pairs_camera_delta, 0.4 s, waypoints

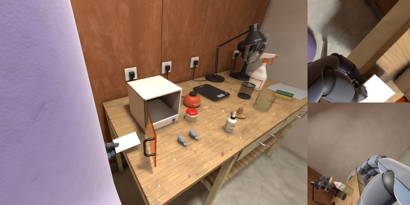R 304 139 83, -2 -53 85, 99 9 8, 83, tips 17 -11 104, 26 92 107, 7 92 107. L -152 177 531, 90 -24 36, 0 -83 -55, 0, tips 17 -33 105, 26 -46 106, 7 -46 106. Camera 475, 0 -85 -53

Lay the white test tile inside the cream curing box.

R: position x=+0 y=+0 z=+0 rotation rx=+0.1 ry=+0.0 rz=+0.0 | L: position x=-33 y=-114 z=-31 rotation rx=+2.1 ry=-17.9 rz=-13.9 thumb thumb_x=+1 thumb_y=-13 thumb_z=-5 index index_x=+0 index_y=+10 index_z=-5 middle middle_x=+0 middle_y=+5 middle_z=-2
